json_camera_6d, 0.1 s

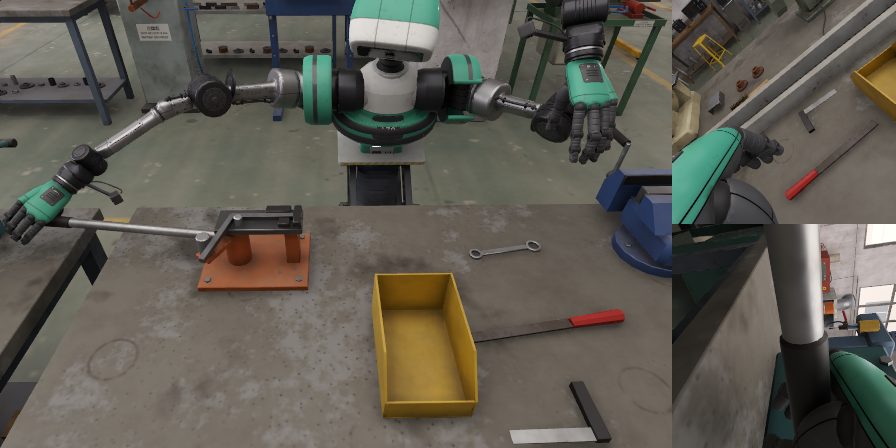R -722 25 1003, -71 63 32, 0 45 -89, 21, tips 15 29 124, 21 65 125, 4 65 125, -12 65 122, -27 68 109. L 421 -155 789, 0 78 63, -2 -63 78, 96, tips 15 12 123, 21 -106 124, 4 -106 125, -13 -107 122, -28 -104 102. Camera 707, 0 -77 -64
{"right": {"position": [-0.722, 0.025, 1.003], "rotation": [0.703, 0.637, 0.317, -0.005, 0.450, -0.893], "gripper": 0.021, "thumb": [0.015, 0.029, 0.124], "index": [0.021, 0.065, 0.125], "middle": [0.004, 0.065, 0.125], "ring": [-0.012, 0.065, 0.122], "little": [-0.027, 0.068, 0.109]}, "left": {"position": [0.421, -0.155, 0.789], "rotation": [-1.000, 0.009, -0.016, -0.018, -0.631, 0.775], "gripper": 0.096, "thumb": [0.015, 0.012, 0.123], "index": [0.021, -0.106, 0.124], "middle": [0.004, -0.106, 0.125], "ring": [-0.013, -0.107, 0.122], "little": [-0.028, -0.104, 0.102]}}

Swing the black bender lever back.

{"right": {"position": [-0.714, 0.034, 0.994], "rotation": [0.706, 0.636, 0.311, -0.046, 0.480, -0.876], "gripper": 0.006, "thumb": [0.016, 0.037, 0.123], "index": [0.021, 0.064, 0.125], "middle": [0.004, 0.065, 0.125], "ring": [-0.012, 0.065, 0.122], "little": [-0.027, 0.067, 0.109]}, "left": {"position": [0.421, -0.155, 0.789], "rotation": [-1.000, 0.009, -0.016, -0.018, -0.630, 0.776], "gripper": 0.096, "thumb": [0.015, 0.012, 0.123], "index": [0.021, -0.106, 0.124], "middle": [0.004, -0.106, 0.125], "ring": [-0.013, -0.107, 0.122], "little": [-0.028, -0.104, 0.102]}}
